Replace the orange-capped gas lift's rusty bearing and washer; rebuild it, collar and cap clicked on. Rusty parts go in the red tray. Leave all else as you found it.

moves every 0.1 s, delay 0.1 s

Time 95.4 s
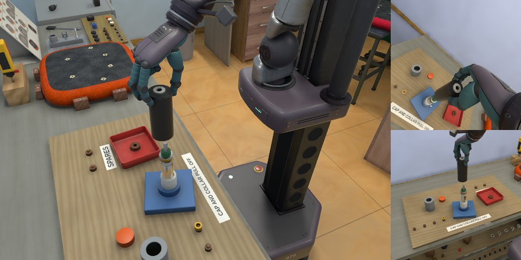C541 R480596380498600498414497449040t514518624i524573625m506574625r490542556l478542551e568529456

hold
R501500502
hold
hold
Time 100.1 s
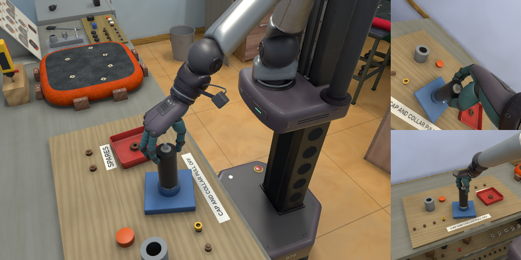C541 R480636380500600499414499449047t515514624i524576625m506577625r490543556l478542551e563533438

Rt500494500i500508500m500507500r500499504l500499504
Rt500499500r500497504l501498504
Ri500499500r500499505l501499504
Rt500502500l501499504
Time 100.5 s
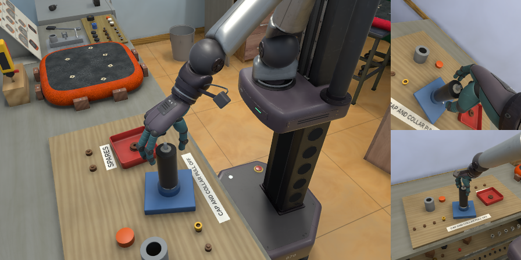C541 R480635380498600498414497449064t515507624i524586625m506586625r490540561l478539555e564533438

Rl500501503
Rr500500502l500500501
R500493501l500500501
R500483501r500500501
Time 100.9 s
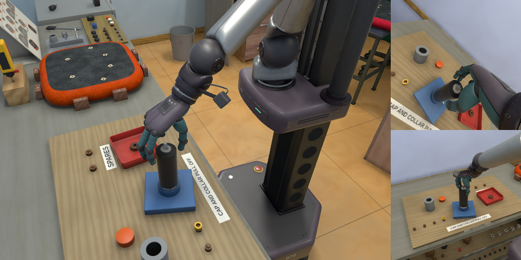C541 R480635380498600498414497449062t515508624i524585625m506586625r490540565l478539559e564533438

R500473501
R500469502e512497512
R500473502e510497510
R501483501e507499505
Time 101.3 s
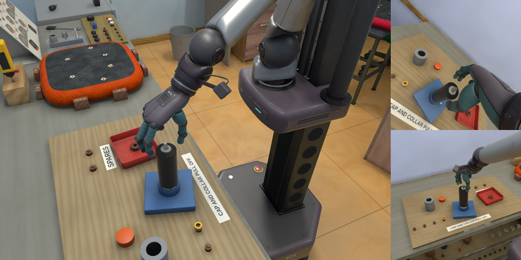C541 R480627380498600498414497449062t515508624i524585625m506586625r490540566l478539560e567532442

Re502499502
hold
hold
hold
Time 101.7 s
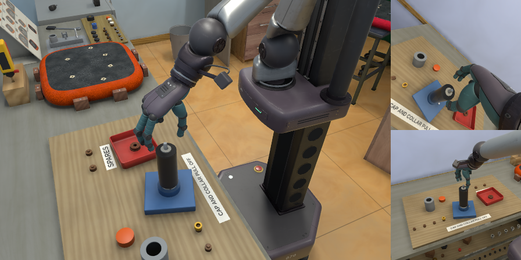C541 R480625380498600498414497449062t515508624i524585625m506586625r490540566l478539560e567532443

Rt501498501i499503501m500495499
Rt500492501i496510501m499479490
Rt500485500i494516499m499465472
Rt500483499i494516498m500466457
Rt501488498i495510498m501479465
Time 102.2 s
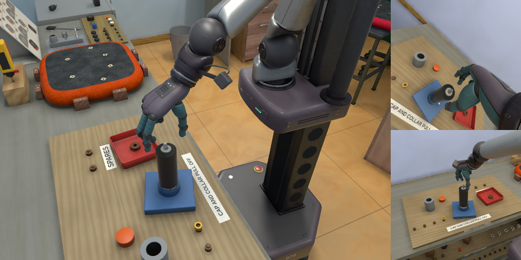C541 R480625380498600498414497449065t515497625i519598626m505556606r490540566l478539560e567532443

Ri498505499m501493481
Ri498501500m501498493
Rm500500495
R501500501t499509501i499494501m500500496
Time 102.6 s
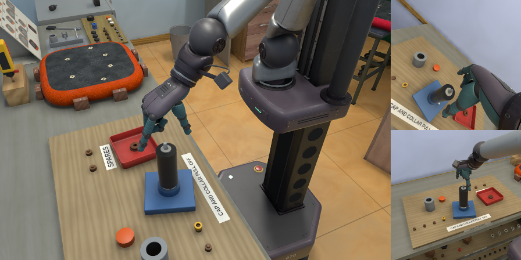C541 R480625380498600498414497449071t516488623i515605624m506543577r490540566l478539560e567532443

R504504496t500517501i500488501
R509510489500499500500t500516501i500488501
R517520477500498500500t500512500i500492499
R523527468500496500500t500514500i500491499
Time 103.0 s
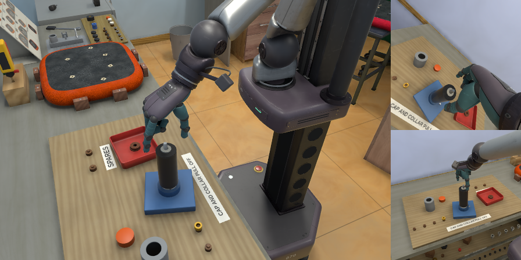C541 R482627378498600498414497449048t516504624i515592626m506544575r490540566l478539560e568533440

R528534461500494500500t500515500i500489500
R530537458500493500500t500513500i500487500
R530541459500493500500t500509500i500488500
R528543462500493500500t500501500i500490500
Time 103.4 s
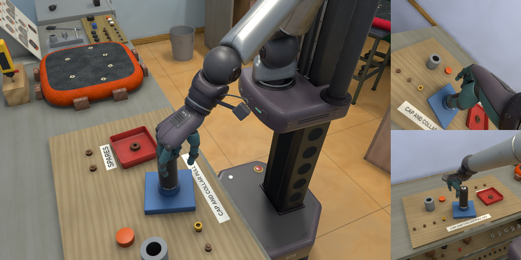C541 R491638365498600499418498443026t515520624i515579625m506544575r490540566l478539560e570538429

R523547469499494500500t500501500i500495500
R517548478499495500500t500499500i500499500
R510542488t500508499i500492499m500500499r500500499l501500499
R505532495t500502500i500498500m500500499r500501500l501500500
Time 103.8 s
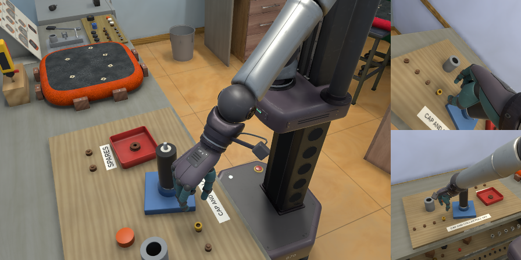C541 R498654354498600499422498438021t515521624i515572625m506543574r490540566l478539560e568545418

R502518499t500507499i500492499r500500499l500500499
Rt500498500i500502500m500500501r500500501l500500501
hold
hold
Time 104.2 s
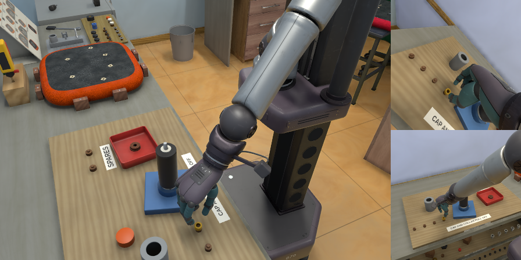C541 R499660353498600498422497437014t515526624i515568625m506543574r490540566l479539559e566546415

hold
hold
R500508501
R500517501
R500524501
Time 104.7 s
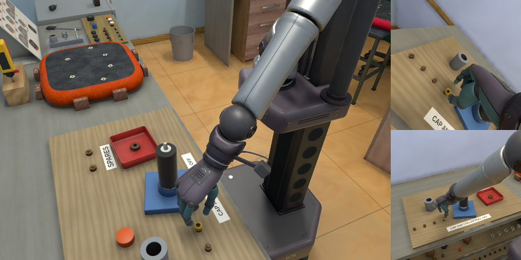C541 R499661353498600498422497437018t515524624i515570625m506543575r490540566l479539560e565547414

R501523501t500504500i500497500
R501516502
R501509501t500504500i500497500
Rt500503500i500496500
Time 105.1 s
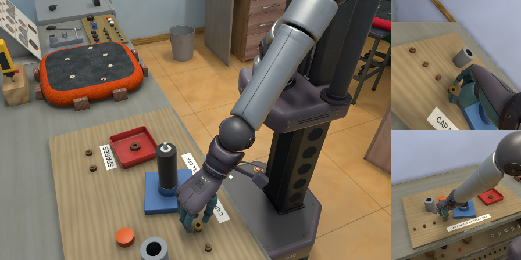C541 R499669353498600498422497437014t515527624i516568625m506543575r490540566l479539560e563550411

Rt500503500
Rt500503500i500496500
Rt500503500i500496500
Rt500503500i500496500
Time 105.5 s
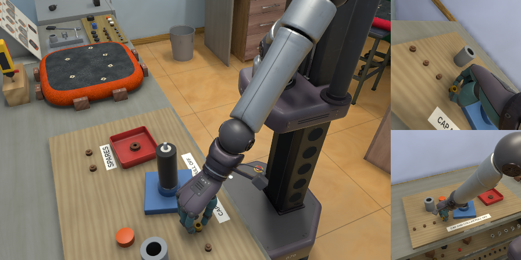C541 R499669353498600498422497437008t516530624i516564625m506543575r490540566l479539560e562550410

Rt500503500i500496500
Rt500498500i500498500
Rt500503499i500497499m500500499r500500499l500500499
Rt500508498i501493498m500500497r500500497l501500497
